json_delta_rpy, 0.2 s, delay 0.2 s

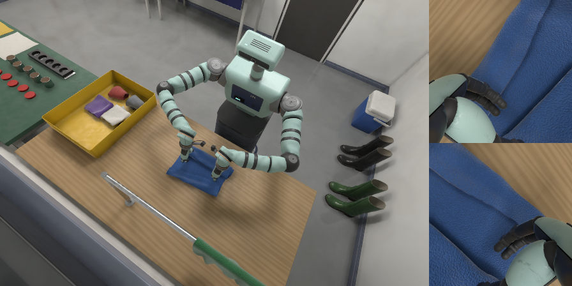R 520 -101 865, -51 0 -86, 86 -1 -51, 42, tips 12 12 104, 18 67 105, 3 67 105. L 512 78 866, -52 1 -86, -86 1 52, 42, tips 12 -12 104, 18 -66 105, 4 -67 105. Base. Camera 928 199 1832, -49 -20 -85, -53 84 10

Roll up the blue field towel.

{"right": {"position": {"x": -6.2, "y": 0.2, "z": 6.2}, "rotation": {"roll": 0.1, "pitch": -6.6, "yaw": 0.0}, "grip": 0.62, "thumb": {"thumb_x": 0.0, "thumb_y": -1.2, "thumb_z": 0.0}, "index": {"index_x": 0.0, "index_y": 1.2, "index_z": -0.1}, "middle": {"middle_x": 0.0, "middle_y": 1.7, "middle_z": 0.0}}, "left": {"position": {"x": -6.6, "y": 0.1, "z": 6.0}, "rotation": {"roll": 0.0, "pitch": -6.4, "yaw": 0.0}, "grip": 0.61, "thumb": {"thumb_x": -0.1, "thumb_y": 1.7, "thumb_z": 0.0}, "index": {"index_x": 0.0, "index_y": -1.2, "index_z": 0.0}, "middle": {"middle_x": 0.0, "middle_y": -1.2, "middle_z": 0.0}}}
